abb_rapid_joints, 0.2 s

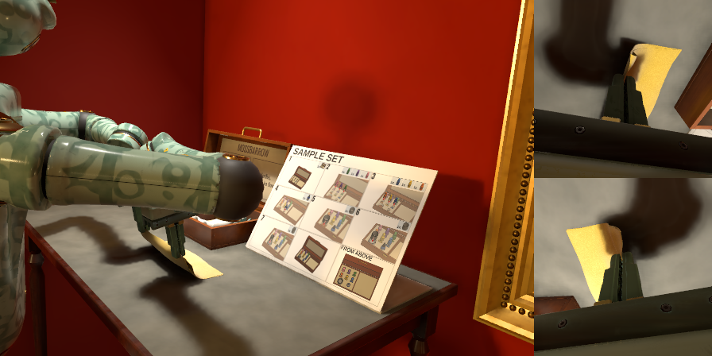R joints 96 26 -89 119 -142 110 -38, 441 -61 864, 17 2 -99, -98 -9 -17, 2. L joints 99 38 -92 128 -140 108 151, 432 123 867, 18 1 -98, 98 9 18, 2. Torso joints 225. Base. Camera 86 -869 1200, 57 80 -19, 82 -57 5
T_ROB_R: MoveAbsJ [96.1,26.3,-89.0,119.4,-142.1,110.5,-38.0], vmax, fine, tool0;
T_ROB_R: g_MoveTo 1.7;
T_ROB_L: MoveAbsJ [99.2,37.6,-92.1,127.8,-140.1,107.9,151.3], vmax, fine, tool0;
T_ROB_L: g_MoveTo 1.7;
Set_torso [224.9];
Set_base [0.0,0.0,0.0];

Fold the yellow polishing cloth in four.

T_ROB_R: MoveAbsJ [94.6,26.6,-90.3,122.8,-144.1,110.4,-34.9], vmax, fine, tool0;
T_ROB_R: g_MoveTo 0.0;
T_ROB_L: MoveAbsJ [97.3,37.4,-93.4,130.7,-142.8,108.0,154.6], vmax, fine, tool0;
T_ROB_L: g_MoveTo 0.7;
Set_base [0.0,-0.1,0.0];
